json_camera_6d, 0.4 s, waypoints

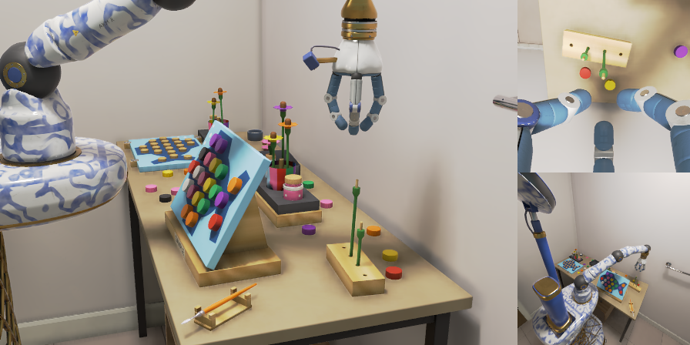R 169 -86 1080, -1 95 31, 15 -30 94, 26, tips 0 -21 147, 18 11 146, -18 11 147. Base. Camera 535, -1 -95 -30
{"arm": {"position": [0.169, -0.086, 1.080], "rotation": [-0.988, -0.052, 0.143, 0.152, -0.302, 0.941], "gripper": 0.026, "thumb": [0.000, -0.021, 0.147], "index": [0.018, 0.011, 0.146], "middle": [-0.018, 0.011, 0.147]}, "base": [0.000, 0.000, 0.000]}

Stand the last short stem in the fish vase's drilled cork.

{"arm": {"position": [0.182, 0.048, 1.086], "rotation": [-0.988, -0.048, 0.145, 0.153, -0.299, 0.942], "gripper": 0.027, "thumb": [0.000, -0.022, 0.146], "index": [0.019, 0.011, 0.146], "middle": [-0.019, 0.010, 0.147]}, "base": [0.000, 0.000, 0.000]}
